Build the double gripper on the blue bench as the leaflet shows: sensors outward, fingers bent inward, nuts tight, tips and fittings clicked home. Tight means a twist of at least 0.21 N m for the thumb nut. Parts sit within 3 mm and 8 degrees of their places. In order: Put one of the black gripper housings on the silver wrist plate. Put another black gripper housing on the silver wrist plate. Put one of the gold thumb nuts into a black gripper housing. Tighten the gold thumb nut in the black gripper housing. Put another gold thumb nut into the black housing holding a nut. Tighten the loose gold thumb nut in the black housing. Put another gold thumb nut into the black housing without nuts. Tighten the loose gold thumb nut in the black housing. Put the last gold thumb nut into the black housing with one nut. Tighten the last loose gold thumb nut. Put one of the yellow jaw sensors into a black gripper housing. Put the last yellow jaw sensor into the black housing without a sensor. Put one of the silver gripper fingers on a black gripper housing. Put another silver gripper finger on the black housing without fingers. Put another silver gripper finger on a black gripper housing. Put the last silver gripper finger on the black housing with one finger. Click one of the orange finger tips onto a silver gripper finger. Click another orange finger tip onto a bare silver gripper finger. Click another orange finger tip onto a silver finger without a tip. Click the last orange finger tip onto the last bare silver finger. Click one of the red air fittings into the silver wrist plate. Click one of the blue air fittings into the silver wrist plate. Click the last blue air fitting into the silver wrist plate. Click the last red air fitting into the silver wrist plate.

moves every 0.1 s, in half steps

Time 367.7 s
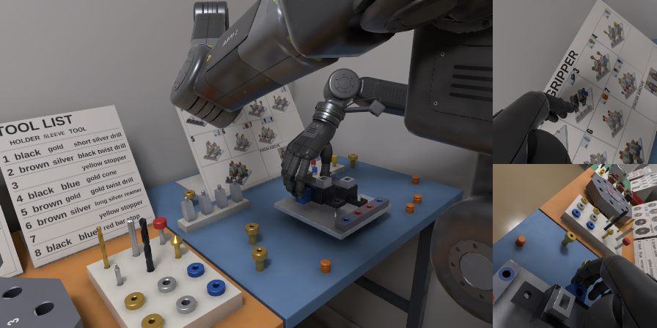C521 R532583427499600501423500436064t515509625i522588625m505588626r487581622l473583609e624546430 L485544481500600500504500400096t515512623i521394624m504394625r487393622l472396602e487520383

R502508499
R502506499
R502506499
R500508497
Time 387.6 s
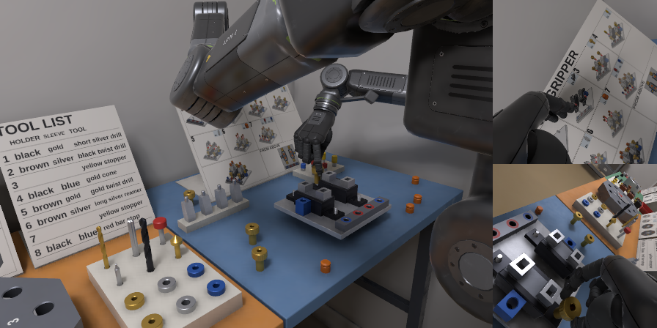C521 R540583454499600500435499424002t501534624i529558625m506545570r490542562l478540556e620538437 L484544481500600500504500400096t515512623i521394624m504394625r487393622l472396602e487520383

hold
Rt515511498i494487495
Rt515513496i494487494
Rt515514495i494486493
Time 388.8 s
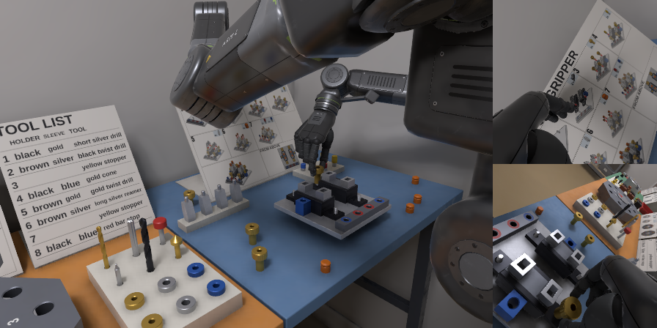C521 R540583454499600499435499424016t514525625i515567626m506545570r490542562l478540556e620538437 L485544481500600500504500400096t515512623i521394624m504394625r487393622l472396602e486521383

Rt492500499i508501499
Rt486504500i513497500
Rt486507500i514494500
Rt492508500i508492500
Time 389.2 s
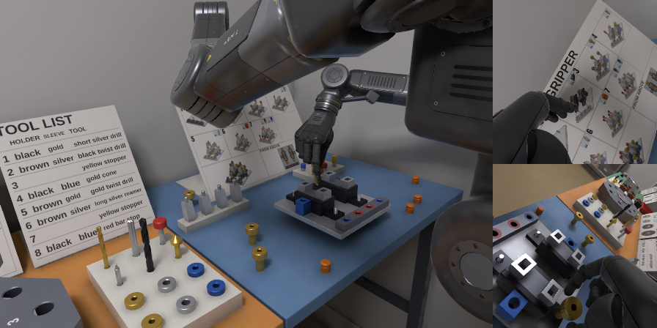C521 R541583454499600499435499424015t504526624i526567625m506545570r490542562l478540556e620538437 L485544481500600500504500400096t515512623i521394624m504394625r487393622l472396602e487520383

Rt501511499i499489498
Rt510515498i493484496
Rt513517497i491483494
Rt514510499i493487496
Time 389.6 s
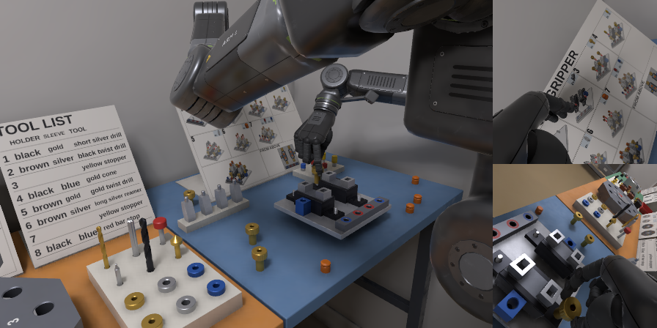C521 R540583454499600499435499424002t501535624i529559625m506545570r490542562l478540556e620538437 L485544481500600500504500400096t515512623i521394624m504394625r487393622l472396602e487521383

Rt515510498
Ri494487495
Rt515512497i494486494
Rt515514495i493486493
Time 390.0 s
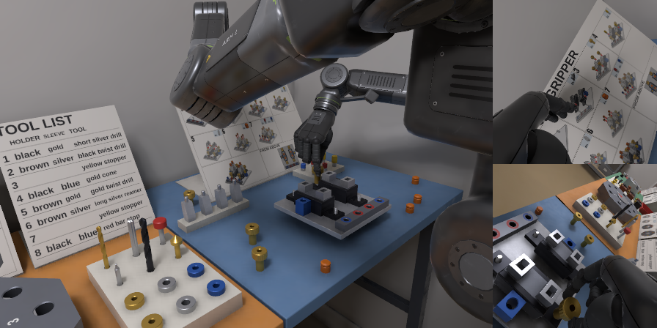C521 R540583454499600499435499424006t504532624i525561626m506545570r490542562l478540556e620538437 L484544481500600500504500400096t515512623i521394624m504394625r487393622l472396602e487521383

hold
Rt515517494i495484493
Ri497483494
hold
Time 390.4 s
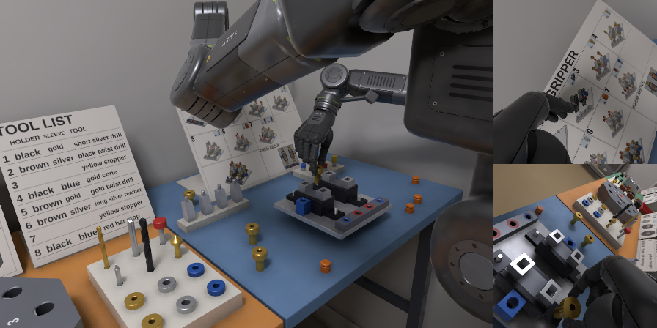C521 R540583454499600499435499424012t512528624i517564625m506545570r490542562l478540556e620538437 L485544481500600500504500400096t515512623i521394624m504394625r487393622l472396602e487521383

Rt503498500i498502500
Rt501495500i499505500
Ri501504500
Rt495498500i506502500
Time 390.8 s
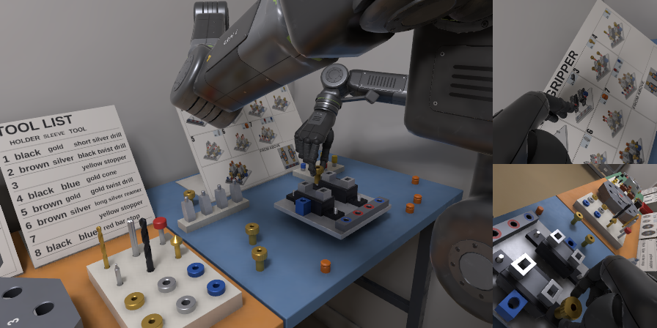C521 R541583454499600499435499424018t515524624i515569625m506545570r490542562l478540556e620538437 L485544481500600500504500400096t515512623i521394624m504394625r487393622l472396602e487521383

Rt488502500i511498500
Rt485506500i514494500
Rt489508500i511492500
Rt498510499i503491499
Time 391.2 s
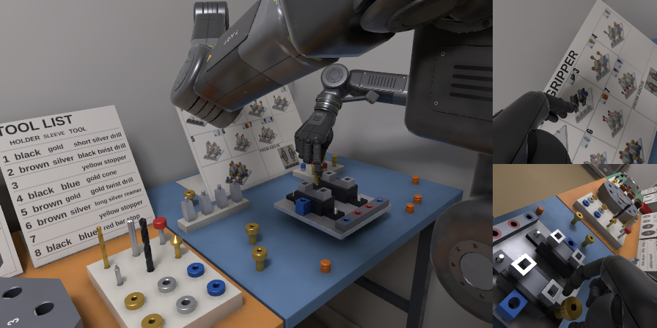C521 R540583454499600499435499424011t500528625i530564626m506545570r490542562l478540556e620538437 L485544481500600500504500400096t515512623i521394624m504394625r487393622l472396602e487520383

R502498499t507514498i495486496
Rt512517497i491482494
Rt515511499i493487496
Ri493487495
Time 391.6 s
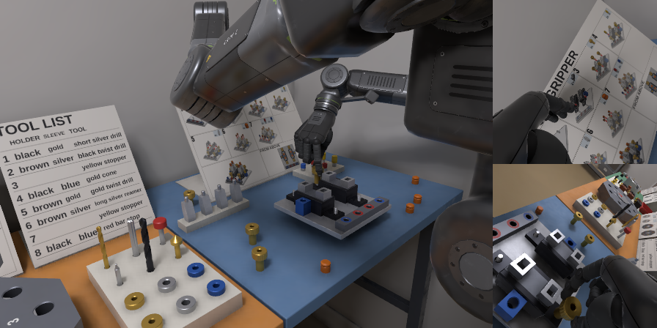C521 R540583454499600499435499424003t501534624i528559625m506545570r490542562l478540556e620538437 L485544481500600500504500400096t515512623i521394624m504394625r487393622l472396602e487521383

Rt515511498
Rt515512497i493486494
Rt515514495
Rt515515494i493485493
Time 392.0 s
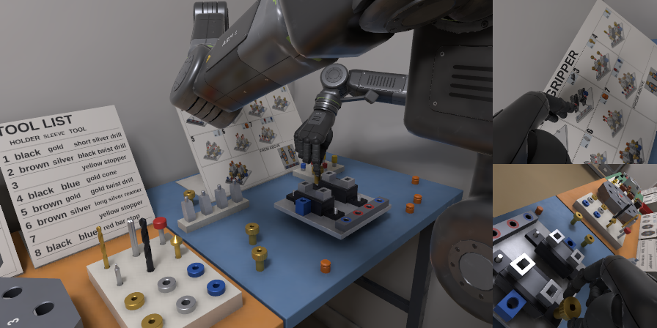C521 R540583454499600499435499424007t504531625i525561626m506545570r490542562l478540556e620538437 L484544481500600500504500400096t515512623i521394624m504394625r487393622l472396602e487521383

Rt515517494
Ri496483493
Ri498483494
Rt505499500i497501500
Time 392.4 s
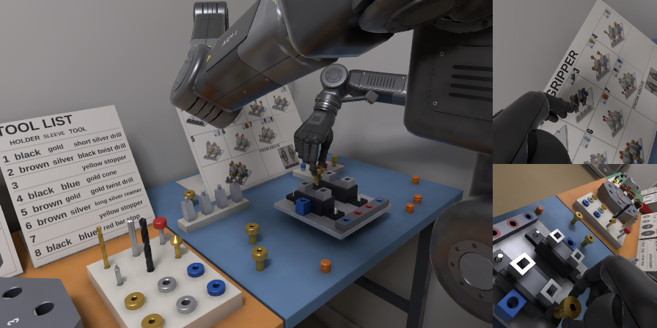C521 R540583454499600499435499424012t512528624i516564625m506545570r490542562l478540556e620538437 L484544481500600500504500400096t515512623i521394624m504394625r487393622l472396602e487521383

Rt503496500i498504500
Rt502495500i500505500
Rt498497499i504503499
Rt490500500i509500500
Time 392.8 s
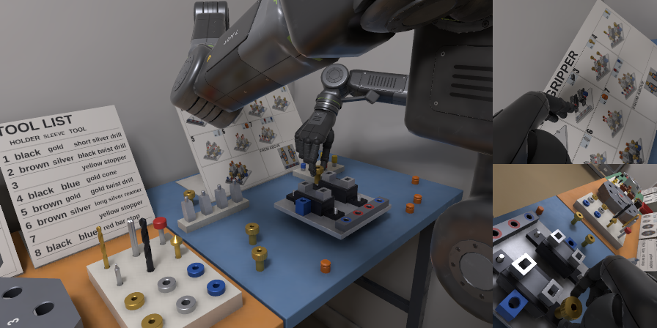C521 R541583454499600499435499424018t515524624i515569625m506545570r490542562l478540556e620538437 L485544481500600500504500400096t515512623i521394624m504394625r487393622l472396602e487521383

Rt485505500i513495500
R499498498t486508500i513493500
Rt494509499i507492499
Rt504512499i498488498
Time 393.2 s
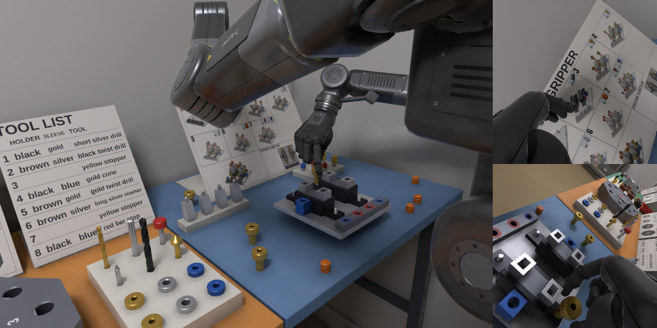C521 R540583454499600499435499424009t499530624i531563625m506545570r490542562l478540556e620538437 L485544481500600500504500400096t515512623i521394624m504394625r487393622l472396602e487520383

Rt511516498i492483495
Rt513516497i492483494
Rt515511499i493487496
Rt515511498i493487495
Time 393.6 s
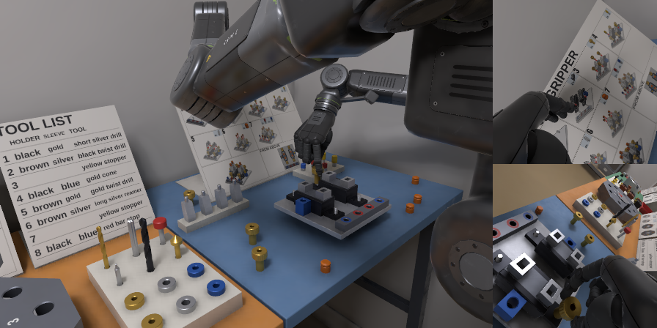C521 R540583454499600499435499424002t501535624i529559625m506545570r490542562l478540556e620538437 L485544481500600500504500400096t515512623i521394624m504394625r487393622l472396602e487521383

Rt515511497i492487494
Rt516513496
Rt515514495i493485493
Rt515516495
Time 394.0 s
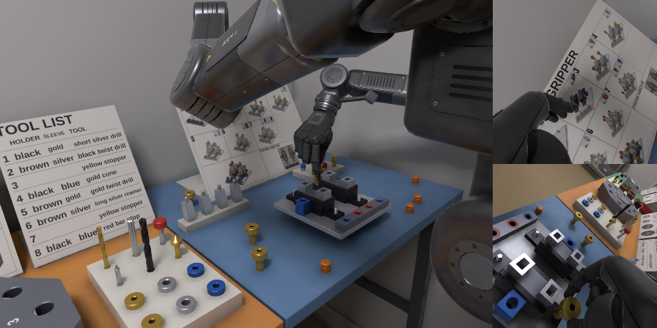C521 R540583454499600499435499424009t506530624i523563625m506545570r490542562l478540556e620538437 L484544481500600500504500400096t515512623i521394624m504394625r487393622l472396602e487521383

Rt514517494i495484494
hold
Rt511519494
Rt503498500i498503500
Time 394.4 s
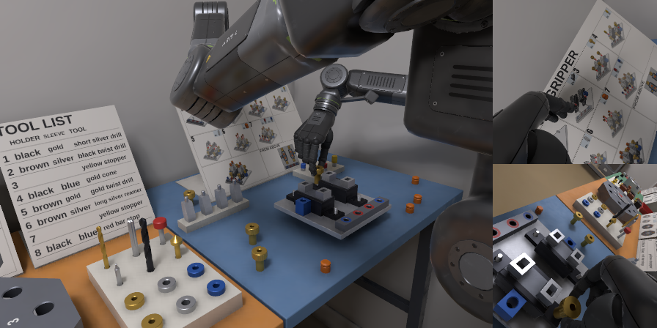C521 R540583454499600499435499424012t514528624i516564625m506545570r490542562l478540556e620538437 L485544481500600500504500400096t515512623i521394624m504394625r487393622l472396602e487521383

Rt502495500i499505500
Rt499496500i501505500
Rt493498500i507502500
Rt487503500i512497500
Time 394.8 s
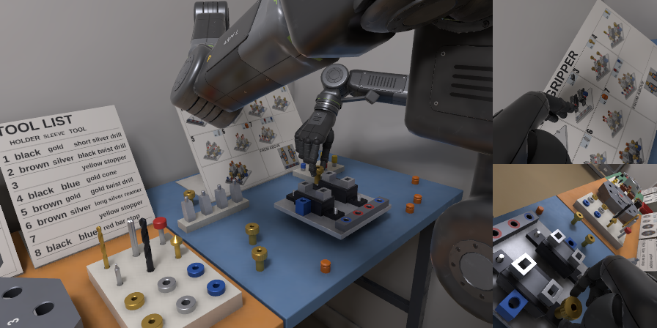C521 R541583454499600499435499424018t515524624i516569625m506545570r490542562l478540556e620538437 L485544481500600500504500400096t515512623i521394624m504394625r487393622l472396602e487521383

Rt485507500i514493500
Rt490508499i509492499
Rt500511499i501490498
Rt509515498i494485496
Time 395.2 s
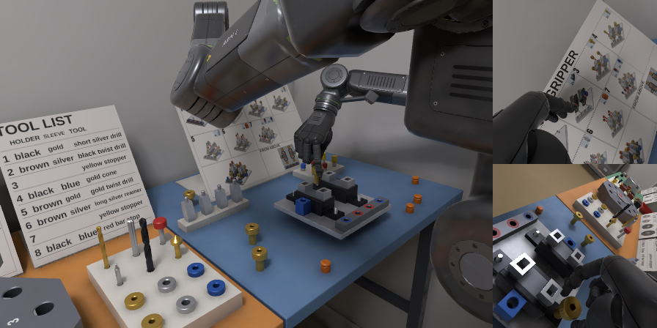C521 R540583454499600499435499424006t499532624i531561625m506545570r490542562l478540556e620538437 L484544481500600500504500400096t515512623i521394624m504394625r487393622l472396602e487520383

Rt513516497i491483494
Rt515511499i493487496
hold
Rt515511498i494487495
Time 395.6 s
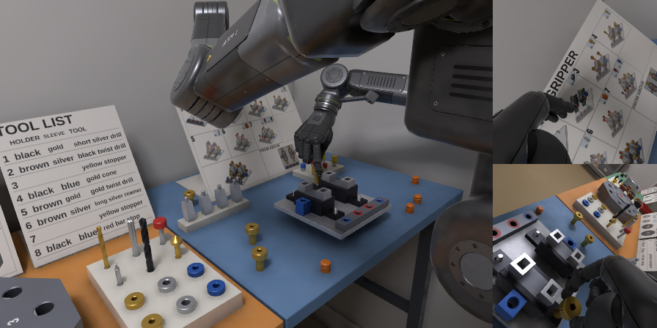C521 R540583454499600499435499424004t503533624i528560625m506545570r490542562l478540556e620538437 L485544481500600500504500400096t515512623i521394624m504394625r487393622l472396602e487521383

Rt515512496i493486494
Rt515514495i493486493
R503500497t515515494i494485493
Rt514517494i494484493
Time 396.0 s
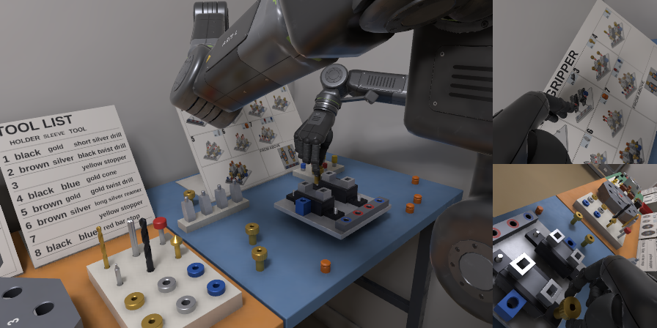C521 R540583454499600499435499424009t507530624i523563625m506545570r490542562l478540556e620538437 L484544481500600500504500400096t515512623i521394624m504394625r487393622l472396602e487521383

Rt513518494i495483494
hold
Rt503499500i498502500
Rt502496500i500504500
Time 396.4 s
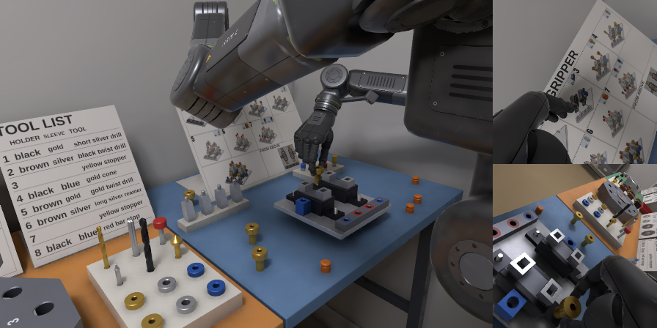C521 R540583454499600499435499424013t514527624i515565625m506545570r490542562l478540556e620538437 L485544481500600500504500400096t515512623i521394624m504394625r487393622l472396602e487521383

Rt501496500i501505500
Rt497498500i505503500
Rt489501500i510499500
Rt485505500i514494500
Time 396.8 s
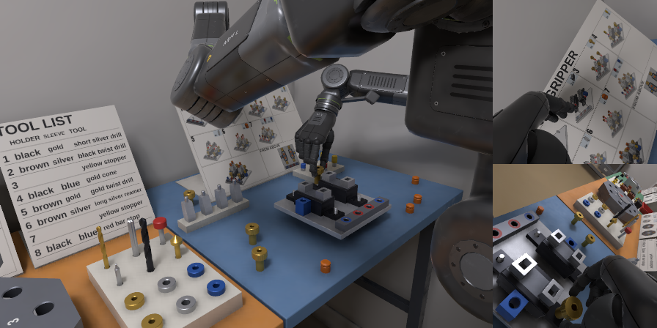C521 R541583454499600499435499424018t511524624i521569625m506545570r490542562l478540556e620538437 L485544481500600500504500400096t515512623i521394624m504394625r487393622l472396602e487521383

Rt486507500i512493500
Rt495509499i504491499
Rt506513498i496487497
Rt513517497i492482494
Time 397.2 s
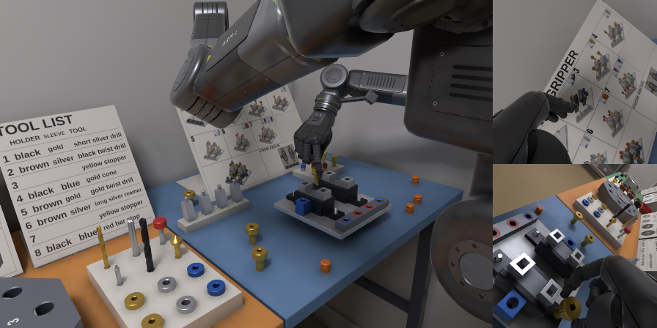C521 R540583454499600499435499424004t500534624i530559625m506545570r490542562l478540556e620538437 L484544481500600500504500400096t515512623i521394624m504394625r487393622l472396602e487520383

Rt515511499i493487496
hold
Rt515510498i493487495
Rt514512497i493487494
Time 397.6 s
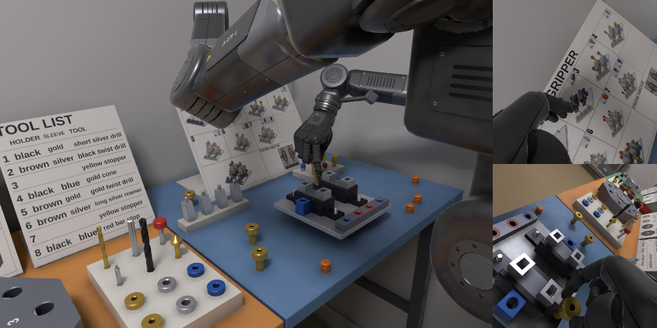C521 R540583454499600499435499424004t503533624i528560626m506545570r490542562l478540556e620538437 L485544481500600500504500400096t515512623i521394624m504394625r487393622l472396602e487521383

Rt515513496i493486494
Rt515515495i493485493
Rt515516494
Rt514518494i496483494
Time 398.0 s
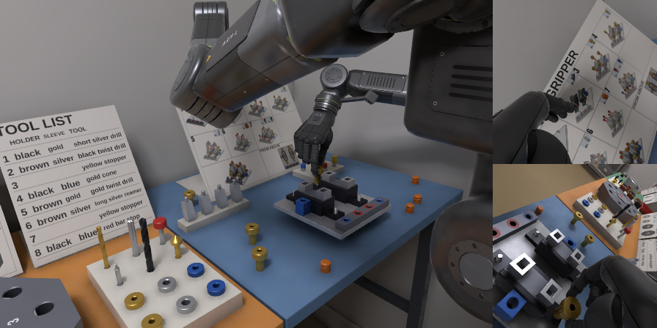C521 R540583454499600499435499424010t508529624i520564625m506545570r490542562l478540556e620538437 L484544481500600500504500400096t515512623i521394624m504394625r487393622l472396602e487521383

hold
Rt505500500i497501500
Rt502497500i498503500
Rt502495499i499505499
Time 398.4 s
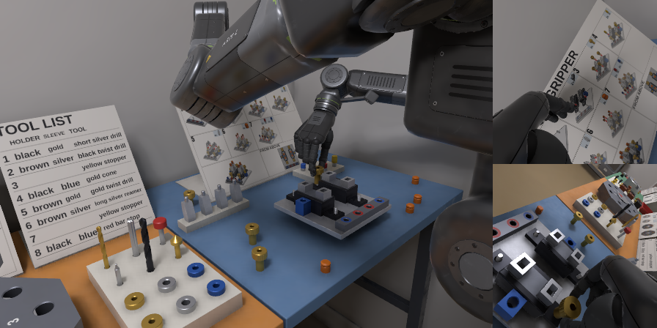C521 R540583454499600499435499424015t514526625i515567626m506545570r490542562l478540556e620538437 L485544481500600500504500400096t515512623i521394624m504394625r487393622l472396602e487521383

Rt499497499i502503499
Rt492499500i508501500
Rt486504500i513496500
Rt485507500i514493500
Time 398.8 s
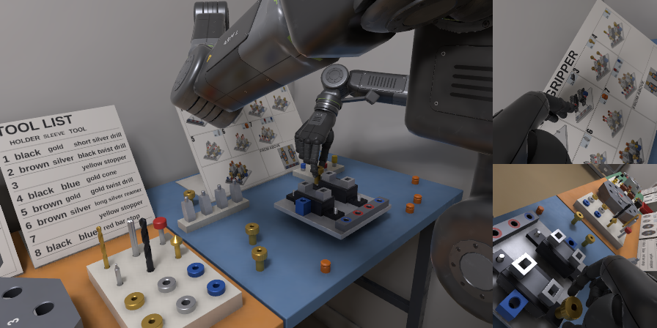C521 R541583454499600499435499424017t507524624i523568625m506545570r490542562l478540556e620538437 L485544481500600500504500400096t515512623i521394624m504394625r487393622l472396602e487520383

Rt492509500i508492500
Rt502512500i500489499
Rt511516498i493484495
Rt513516497i491483494
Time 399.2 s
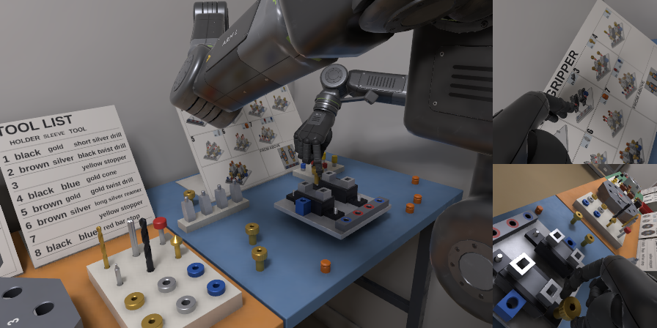C521 R540583454499600500435499424002t501534624i530559625m506545570r490542562l478540556e620538437 L484544481500600500504500400096t515512623i521394624m504394625r487393622l472396602e487520383

Rt515510498i493487495
Rt515510498i493487495
Rt515511497
Rt515513497i493487494
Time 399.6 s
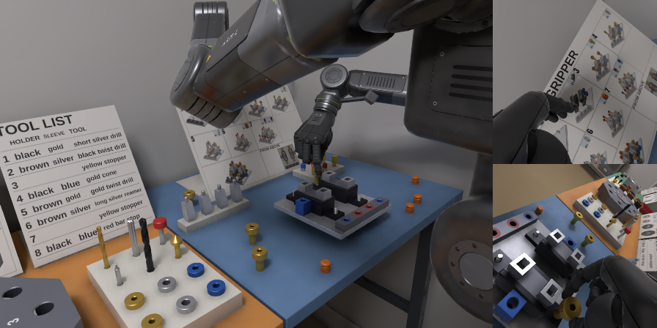C521 R540583454499600499435499424005t503532624i527560625m506545570r490542562l478540556e620538437 L484544481500600500504500400096t515512623i521394624m504394625r487393622l472396602e487521383

Rt515514495i493486493
Rt515516495
Rt514517494i495484494
Rt513518494
